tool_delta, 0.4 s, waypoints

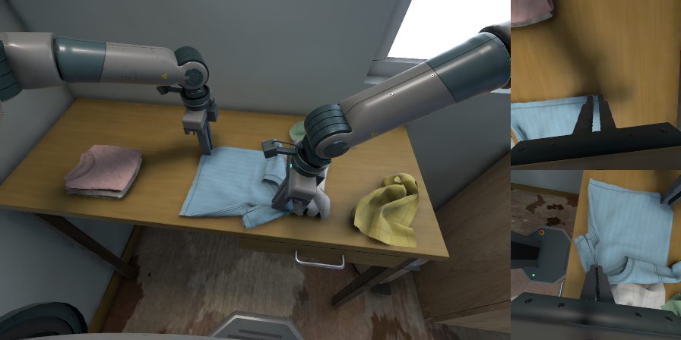R 55 541 307, -26 97 3, 12 0 99, 4. L -143 559 502, 0 100 -1, 12 1 99, 13. Base. Head 7 53. Camera 1413, 0 80 60, 100 0 0

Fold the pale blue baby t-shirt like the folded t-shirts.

R500500500500501500501 L500495501500500500492 B500500500 E500500
